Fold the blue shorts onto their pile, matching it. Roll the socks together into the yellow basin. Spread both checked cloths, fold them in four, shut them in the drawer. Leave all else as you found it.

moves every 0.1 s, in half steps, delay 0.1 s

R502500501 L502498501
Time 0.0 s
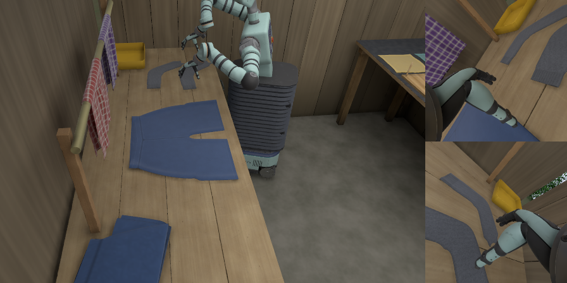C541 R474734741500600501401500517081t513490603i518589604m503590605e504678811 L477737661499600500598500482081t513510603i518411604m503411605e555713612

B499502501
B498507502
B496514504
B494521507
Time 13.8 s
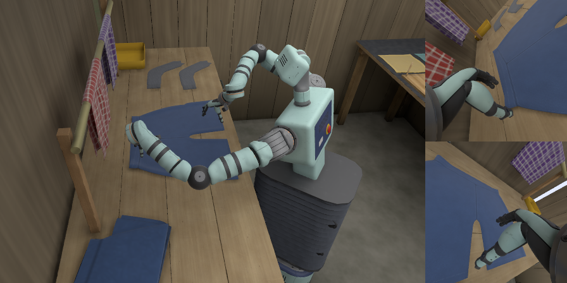C541 R509735563502600499414502552081t513490603i518589604m503590605e562679618 L431742513500600500541500409059t513496605i518424606m504425605e497725459

R517516477485500490500e497502496
R523518467481500485500e496506498
R528520458475500479500e495510497
R533520448470502476500e494510494
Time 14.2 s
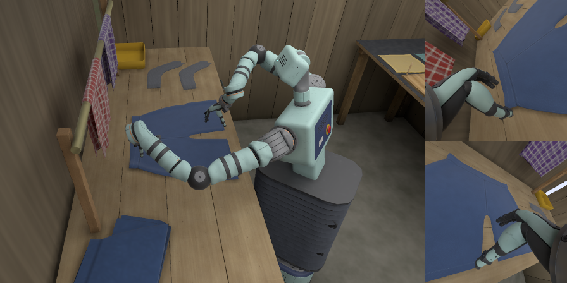C541 R514739556513598485416519550081t513490603i518589604m503590605e561679617 L431742513500600500541500409059t513496605i518424606m504425605e497725459

R540518440465504472500e492514493
R545514431458506468500e492514493
R548510421451510464500e492514493
R548496412447516459500e491514491
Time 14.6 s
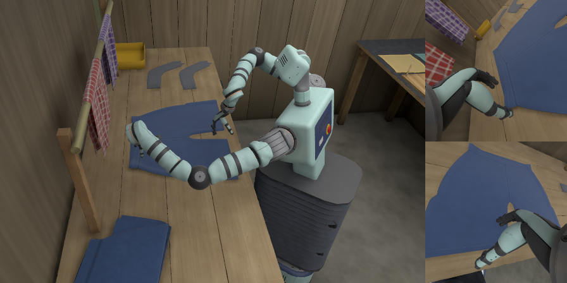C541 R524742539534583456427552543081t513490603i518589604m503590605e559682615 L431742513500600500541500409059t513496605i518424606m504425605e497725459

R550482404445520456500e490520490
R546468400440526451500e490522490
R537452399439532446500e490524490
R524438403437540440500e490524490
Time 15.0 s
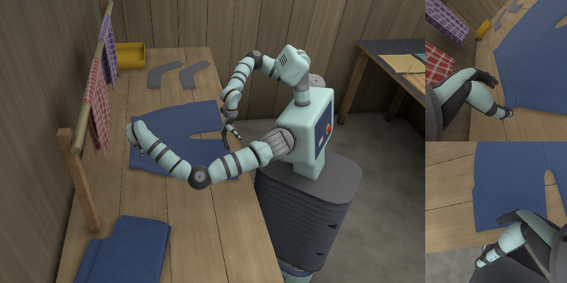C541 R533734516544541420460588523081t513490603i518589604m503590605e557685612 L431742513500600500541500409059t513496605i518424606m504425605e497725459

R506426410437546436500e491522491
R488418418439552432500e491524488
R466414429442556427500e491528488
R446420445446560420500e491530488
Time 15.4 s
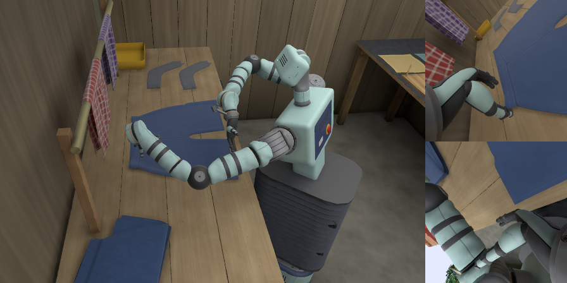C541 R530715497515484402511598485081t513490603i518589604m503590605e555690609 L431742513500600500541500409059t513496605i518424606m504425605e497725459

R426434464451564416500e491530488
R413454479455566411500e492528486
R405478493460566407500e493528484
R406500505466564404500e493526484
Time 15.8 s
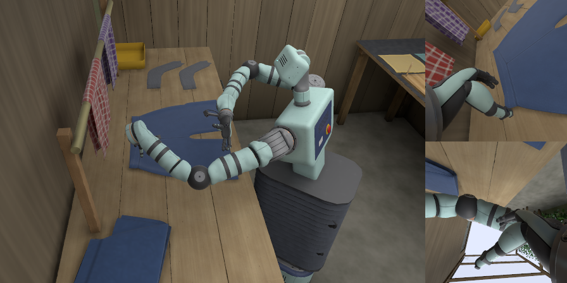C541 R509704492450465421549564441081t513490603i518589604m503590605e553695605 L431742513500600500541500409059t513496605i518424606m504425605e497725459

R416520515474562406500
R429536525480560409500
R451550530487556408500e496520491
R475564529493550409500e498518492
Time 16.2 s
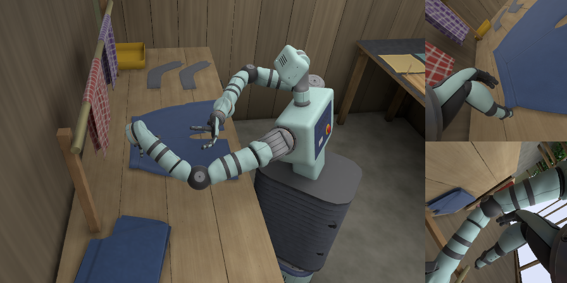C541 R491712498410506456544517412081t513490603i518589604m503590605e552699603 L431742513500600500541500409059t513496605i518424606m504425605e497726459

R500576525499542410500e497514489
R522576522504536413500e499512490
R542572519507528417500e499510490
R558562516509520422500e499506490
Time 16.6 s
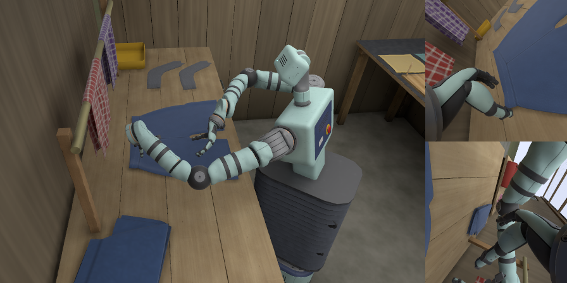C541 R495730503425563481521496402081t513490603i518589604m503590605e551702600 L431742513500600500541500409059t513496605i518424606m504425605e497725459

R567552512510514428500e498508492
R572540510512510433500e498508492
R572528510512504441500e498508492
R570518509510500448500e499506493
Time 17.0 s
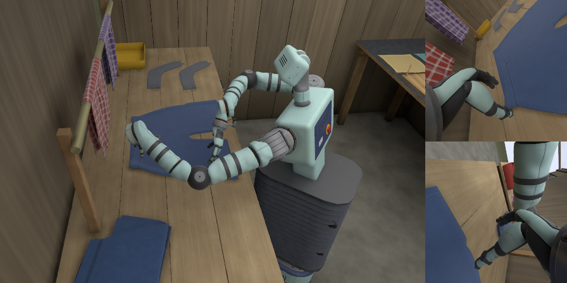C541 R511741506464593492511496401081t513490603i518589604m503590605e551703599 L431742513500600500541500409059t513496605i518424606m504425605e497725459

R566508509509498455500e499506493
R560502508510496462500e499504493
R549500506508494470500e498506495
R536498506505496478500e499504497
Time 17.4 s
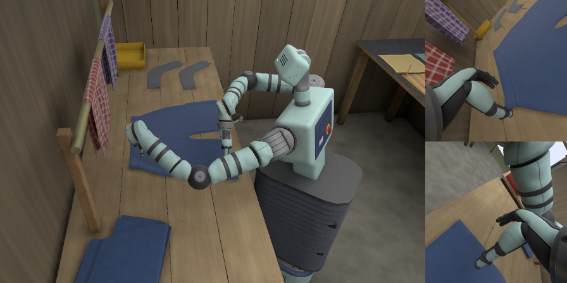C541 R525742508492600498513499401081t513490603i518589604m503590605e551704598 L431742513500600500541500409059t513496605i518424606m504425605e497725459

R525498505504496484500
R517498502503498490500
hold
R504500502
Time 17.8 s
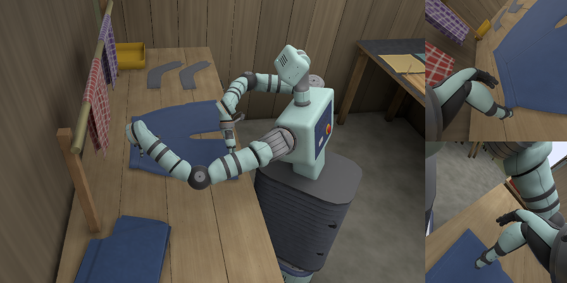C541 R528742508500600500515500401081t513490603i518589604m503590605e551704598 L431742513500600500541500409059t513496605i518424606m504425605e497725459

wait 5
R504498500
hold
hold
hold
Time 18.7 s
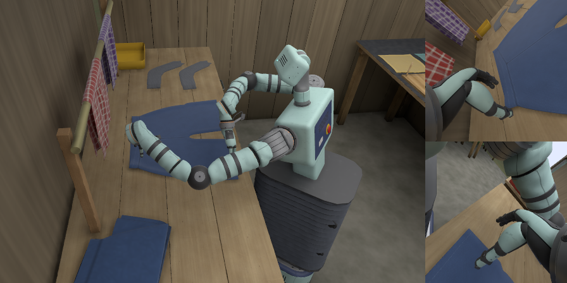C541 R528742508500600500515500401081t513490603i518589604m503590605e551704598 L431742513500600500541500409059t513496605i518424606m504425605e497725459

R504508502t500505501i500495501m500495500 L500506504500502500500
R504516502t500510501i500490501m500489500 L498514508500504500500
R504524502t500508501i500488501m500488500 L494522511500506500500
R504530502t500505500i500496500m500495500 L492530514500506500500
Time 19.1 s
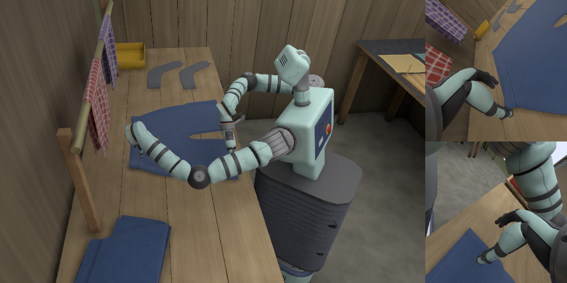C541 R529745509500600500514500401069t513498605i518579606m503580605e551706598 L430745514500600500538500408059t513496605i518424606m504425605e497727461

R504534502t500505500i500497500m500496500 L491534516500508500500
R504534502t500503500m500499500 L491534516499508502500
R504532502t500516500i500490500m500494499 L491532516499508502500
R504532500t500503500i500499500m500499500 L491532516500508500500
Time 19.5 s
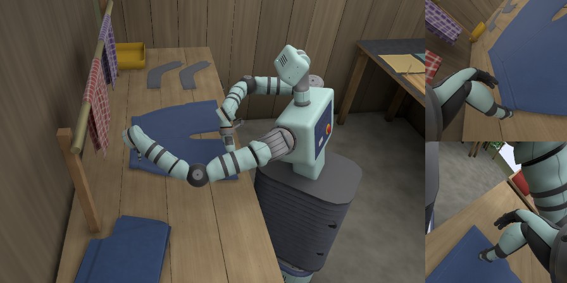C541 R529753509500600500515500401058t513505605i518574606m504576605e551711598 L427753517500600500532500405059t513496605i518424606m504425605e496729466

R504534500t500513500i500492500m500495500 L491532516500508500500
R504534502t500494500i500504500m500501501 L491532516501508503500
R504534502m500501500 L490532515501508503500
R504532502 L491530513500506500500
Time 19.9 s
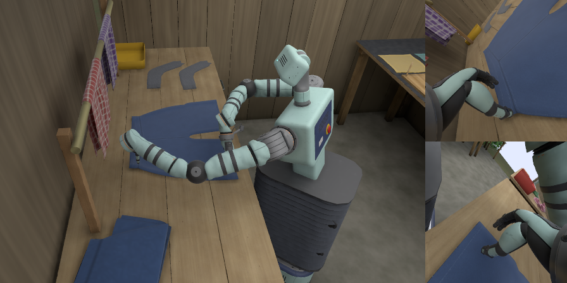C541 R529760509500600500515500401055t513507605i518574606m504575605e552716598 L424760521500600500526500404059t513496605i518424606m504425605e495731472

R504526502497498501500 L495524513500506500500
R504518502 L497516510
R504512502500500500500 L499510506
R502506501 L502506501
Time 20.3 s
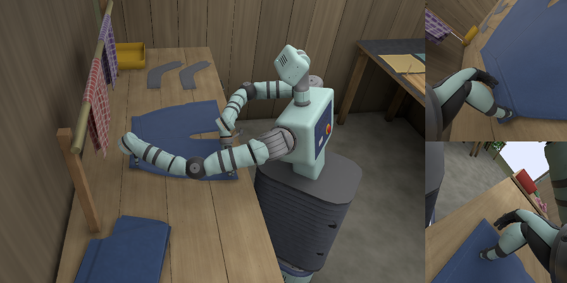C541 R529765509500600499515499401060t513503605i518576606m504575605e552720599 L423765523500600500524500403059t513496605i518424606m504425605e494731477

R502506501 L503506499
R503508499 L502506501
R503508499 L502506501
R502508501 L504508502
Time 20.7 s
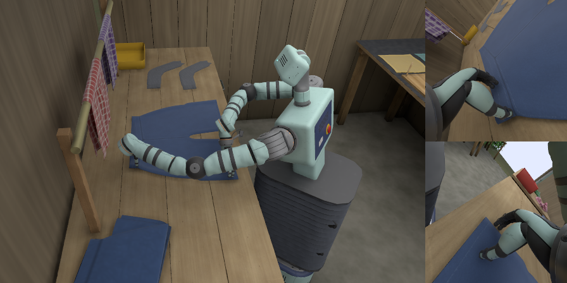C541 R529766509500600500515500401060t513503605i518576606m504575605e552721598 L423766523500600500524500403059t513496605i518424606m504425605e494731477

R502510501 L504508500
R502510501 L503508499
R504506500 L503506499
R504504500 L502504501
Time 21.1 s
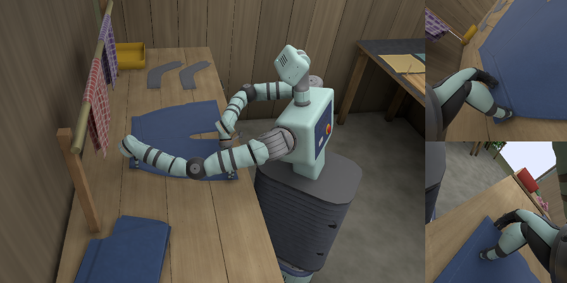C541 R529768509500600500515500401060t513503605i518576606m504575605e553722598 L423768523500600500524500403059t513496605i518424606m504425605e494732477

Lt500498500m500501500
R502500501 Lt500493500i500503500m500503500
Lt500488500i500507500m500504500
Lt500491500m500504500
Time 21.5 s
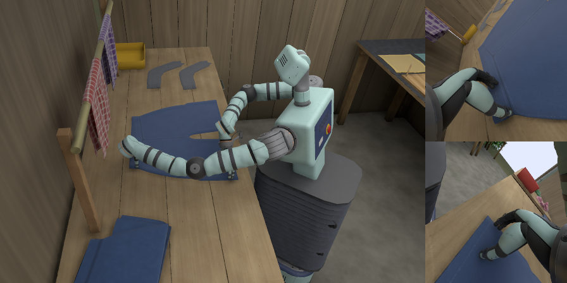C541 R529769509500600500515500401060t513503605i518576606m504575605e553722598 L423769523500600500524500403051t513491605i518427606m504427605e494732477

Lm500504500
Lt500498499i500503499m500505499
L504500500m500505500
Li500502500m500504500
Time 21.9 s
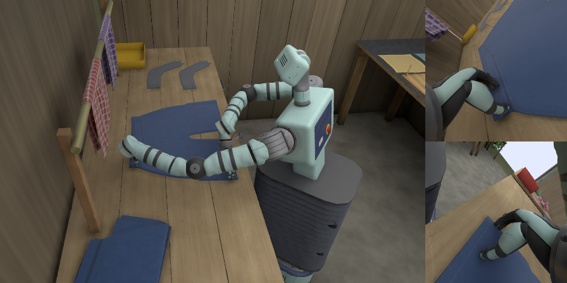C541 R529769509500600500515500401060t513503605i518576606m504575605e553722598 L423769523500600500524500403041t513486604i518432605m504432605e494732477

R502502501 L503502499m500503500
R502504501
R503504499i500501500 L502502501m500502500
Rt500505500i500497500m500498500
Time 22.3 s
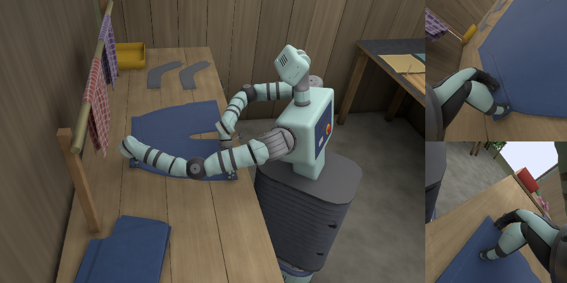C541 R529769509500600500515500401060t513503605i518576606m504575605e553723598 L423769523500600500524500403040t513486604i518433605m504434605e494732477

Rt500510500i500494500m500496500
Rt501514500i500492500m500495500 L503502499
Rt501510500m500495500
Rm500496500
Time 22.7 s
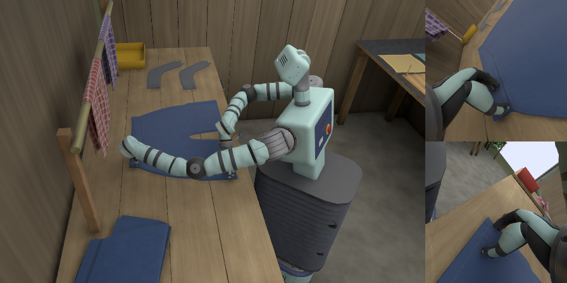C541 R529769509500600500515500401045t513512605i518569606m504570605e553723598 L423769523500600500524500403040t513486604i518433605m504434605e494732477

Rt500504499i500497499m500495500 Lt500500501
Rt500502499
Rt500503500i500497500m500495500 Lt500499500i500502500m500502500
R501500503t501514497i500490499m500492499 L502502501t501487498i500509499m500506499
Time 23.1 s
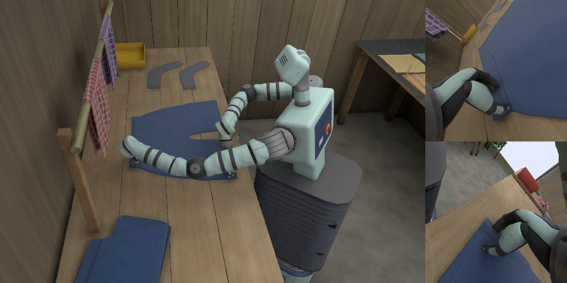C541 R529769509500600500515500401039t513514604i518566605m504566605e553723598 L423769523500600500524500403039t513486605i518433605m504435605e494732477

R502500505t502528492i500481496m500488497 L503502504t502474493i500518497m500510498
R502500505t504536485i499476492m500485495 L502502505t504463485i499525492m500515496
R502500505t503528487i499480493m500487496 L502502505t503470486i499522492m500514496
R502500505t502518491i499485494m500490498 L502500505t502481491i499516494m500512497
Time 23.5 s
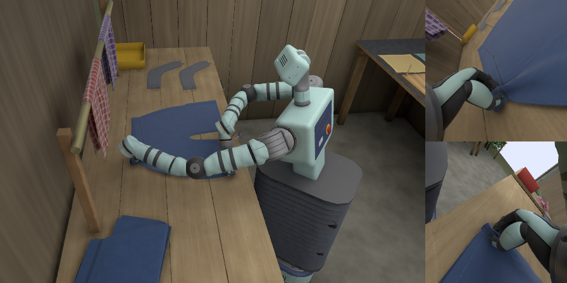C541 R529769510500600500515500401000t514539598i517550602m503552602e553723599 L423769524500600500524500403001t515462599i517449602m504447602e494732478

R502500505t502517492i500484494m500492499 L502500505i500516494
R501502507t503518491i501482493m501491498 L500500504t502481490i500518493m500509497
R501502507t503519490i501480492m501491497 L500502504t502480489i500519492m501510497
R501502507t502520489i498479491m501489496 L501502507t503479488i501520491
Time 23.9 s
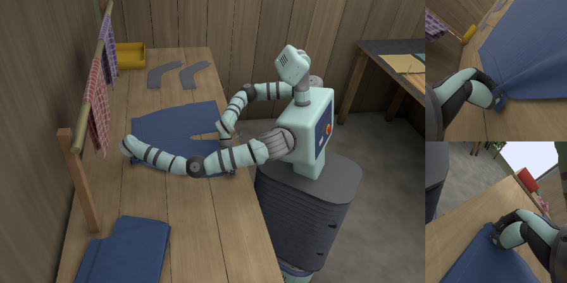C541 R529769512500600499515499401000t516540599i521549604m504549604e553723600 L422769525500600500524500403000t514462600i516449604m503450603e494732479

R501502507t501521488m500489496 L501502507i501521491m501510496
R501502507t502521487i497478489m500489495 L502502505t501478487m500511495
R501502507t503522487m500489495 L502502505i498521490
R501502507i499477489m501489495 L501502507t502477486i499522490m500511495
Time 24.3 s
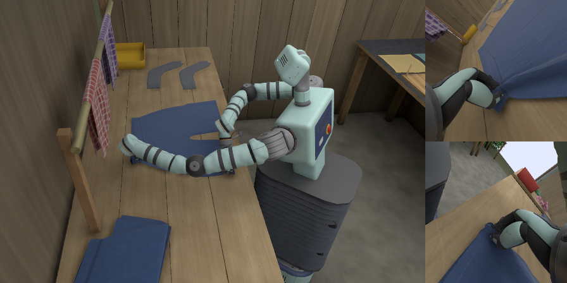C541 R529769513500600499515499401000t514540600i518550604m503547604e553723601 L422769526500600500524500403000t515462600i517449604m504452604e494731480

R501502507i498477489 L501502507i499522490
R501502507t503523486m501489494 L501502507
R501504507i499476488 L501502507t502476486i500522489m500511495
R501504507m501489495 L501502507
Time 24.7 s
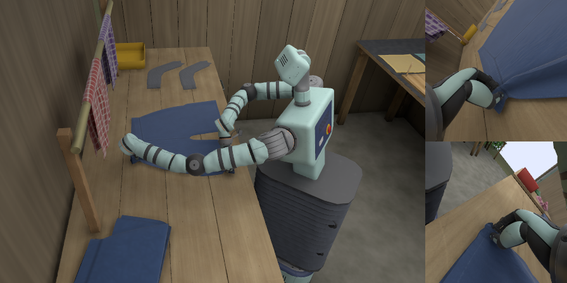C541 R529769514500600499515499401000t514540600i518550605m502546604e554723602 L422769527500600500524500403000t516463600i518450604m505452604e493731481

R501502507 L501502507t502475486i499523489
R500502509i499475488m503489495 L501502507
R500504509t504524485m502489494
R501504507m501488494 L500502504t502475485m499512494
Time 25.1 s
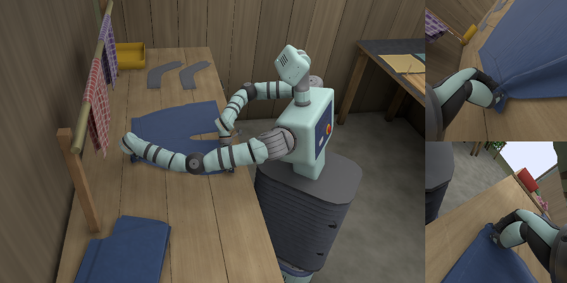C541 R529769515500600499515499401000t515540600i518549605m504546605e554723604 L422769528500600500524500403000t516462601i517449605m505452605e493731482

R501504507i498475487 L501502507
hold
Rt503525484 Li500524488
L501502503t502474484
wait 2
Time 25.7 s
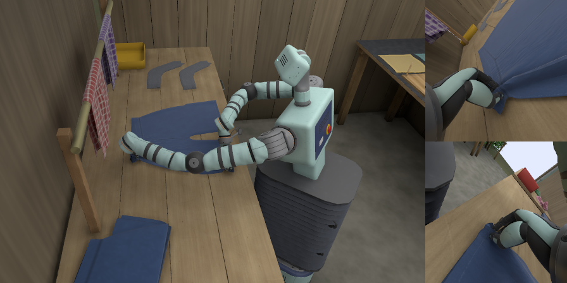C541 R529769516500600499515499401000t515540601i518549605m502545605e554723604 L422769529500600500524500403000t515462601i517449605m502453604e493730483

Li500524488
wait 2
R501494503 L501498503
R500482504 L501494503
R499470506 L501488503
R501460507 L504482502
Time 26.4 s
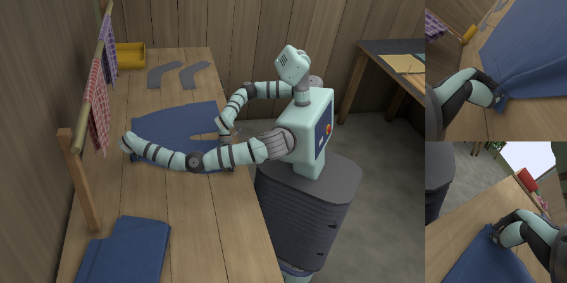C541 R528766517500600500515500401000t515540601i518549605m502545605e554721605 L421768529500600500524500403000t515462601i517449605m502453604e493730483

R502456508 L504478502
R501456510 L503478504
R499458511 L502480505
R500458512 L503482504
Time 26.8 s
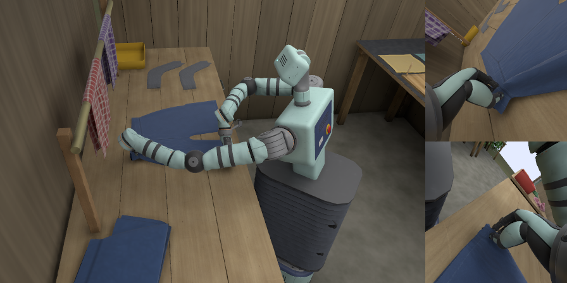C541 R528757519500600500515500401000t515540601i518549605m502544605e553715607 L421764530500600500524500403000t515462601i517449605m502453604e492728483

R500460512 L503482504
R499460513 L502482505
R498462515 L502484505
R500464516 L502484505
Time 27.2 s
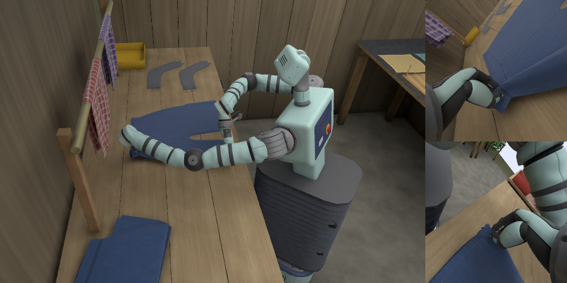C541 R527748521500600500515500401000t515540601i518549605m502544605e553709609 L421760531500600500524500403000t515462601i517449605m502453604e492726484

R499464518 L502484505
R499464518 L503484506
R500464521 L503486506
R498464524 L502486505
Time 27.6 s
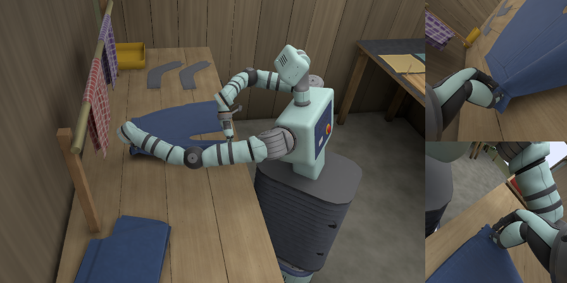C541 R526740525500600500515500401000t515540601i518549605m502544605e554705612 L421757532500600500524500403000t515462601i517449605m502453604e492725485

R498466524 L501486507
R497468526 L501484510
R498466529 L501484510
R497468530 L502486508
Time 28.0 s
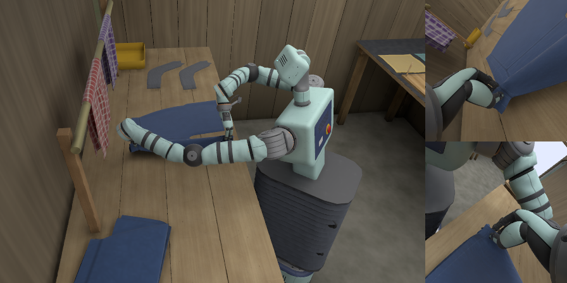C541 R525733531500600500515500401000t515540601i518549605m502545605e556701616 L421754534500600500524500403000t515462601i517449605m502453604e491722487

R499468531 L502486508
R499468531 L501488510
R497470535 L501488510
R497472535 L500488512
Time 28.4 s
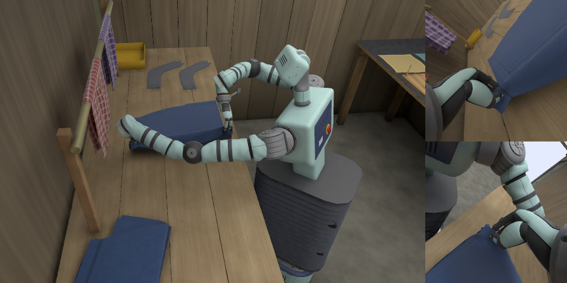C541 R524726538500600499515499401000t515540601i518549605m502545605e558697620 L420752536500600500524500403000t515462601i517449605m502453604e491720489

R498478529 L501490510
R498484520 L503494506
R501490510
L504496502
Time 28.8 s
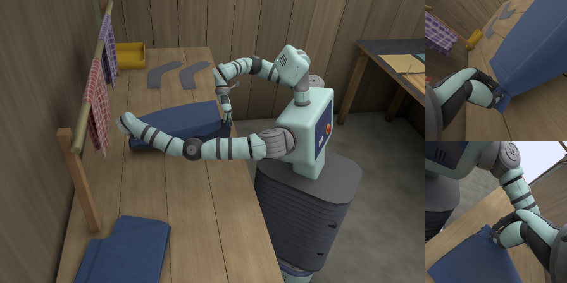C541 R523721543500600499515499401000t515540601i518549605m502545605e559695622 L420750537500600500524500403000t515462601i517449605m502453604e490719490

R503500499
hold
L503500499
hold
hold
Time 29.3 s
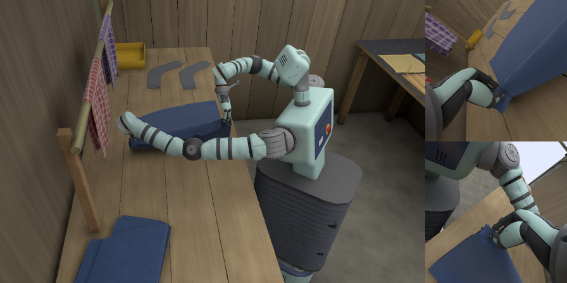C541 R523721543500600500515500401000t515540601i518549605m502545605e559695622 L420750538500600500524500403000t515462601i517449605m502453604e490719490

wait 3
B503497500
B510488500
B519477500
B527467501
